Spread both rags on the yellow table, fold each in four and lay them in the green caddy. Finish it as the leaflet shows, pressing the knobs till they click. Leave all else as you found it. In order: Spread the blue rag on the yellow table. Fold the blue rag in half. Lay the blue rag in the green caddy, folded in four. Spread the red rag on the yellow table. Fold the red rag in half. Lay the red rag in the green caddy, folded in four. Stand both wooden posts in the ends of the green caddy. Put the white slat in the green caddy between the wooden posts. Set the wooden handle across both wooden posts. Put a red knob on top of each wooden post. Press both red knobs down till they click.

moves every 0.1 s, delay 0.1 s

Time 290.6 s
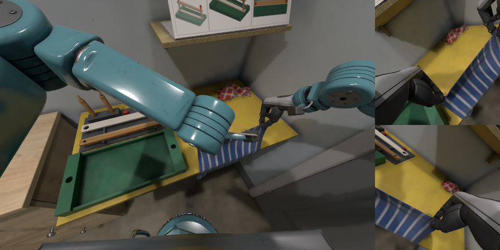C552 R567589322498599486481513597000t516540625i516552626m507545563e631540259 L510589301510599490518488402000t515460625i517449626m506455563e442518299 E498552

R485522540509503499500 L486522538506498506500e499506501
R485520540507502500500 L487520538505499505500
R485519541506502500500 L487519538504499503500
R486518541 L486519538503499502500
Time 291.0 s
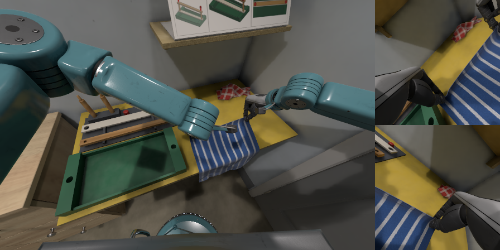C552 R561599340499600497484503599000t516540625i516552626m507545563e625546271 L504599318501600498521497402000t515460625i517449626m506455563e441522301 E498552

R486517540503501499500 L486517538
R486516539 L486516537
R486516539 L486516537e492509501
R486516539 L486516538
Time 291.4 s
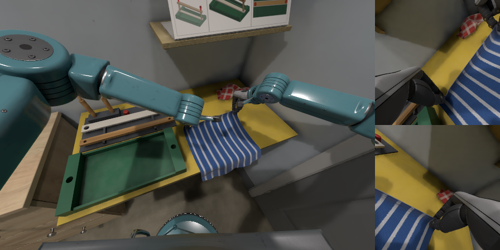C552 R555605354500600499485501599000t516540625i516552626m507545563e615552283 L499605332500600499522499402000t515460625i517449626m506455563e437528301 E498552

R487515538 L487515537
R488515535e471505520 L488515534
R489515530 L489515529
R493512520 L493513519
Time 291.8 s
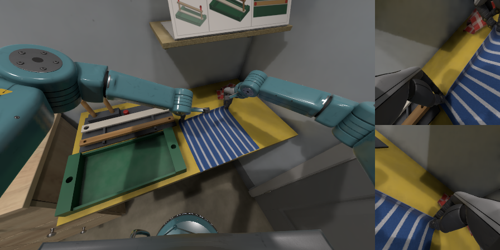C552 R549613372500600499485501599000t516540625i516552626m507545563e602555292 L493613349500600499522499402000t515460625i517449626m506455563e436533302 E498552

R497510509 L497509509
hold
L500502501t501485495
hold
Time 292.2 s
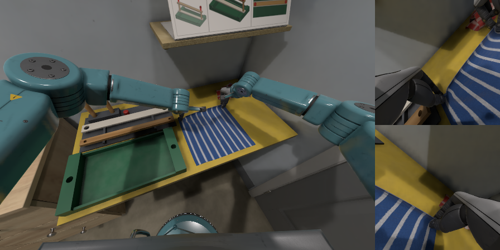C552 R547616376500600500485500599000t516540625i516552626m507545563e596557295 L491616353500600500522500402000t515461626i517449625m506455563e436536302 E498552

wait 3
R500501501
Rt500508497i501493498m500500501 Lt501490497i501506498m500500501
R500501502t499494499i499507500m500499506 Lt500505499i499492501m500501505
Rt499481499i498522500m500499509 Lt500518499i498477501m500501509
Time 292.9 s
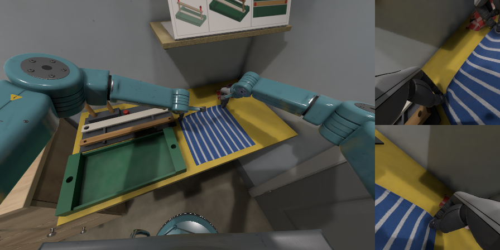C552 R547616376500600500485500599000t516539625i516552626m507545563e597557295 L491616353500600500522500402000t515461626i517449625m506455563e436536302 E498552

Rt499479499i498525499m500501507 Lt501521499i499476500m500499507
Rt499479499i499520499m500500502 L500500500t500521499i499474497m500500506
Rt500485499m500500502 Lt500510499i500480496
Rt500490499i500502500m500499503 Li500491498m500501503
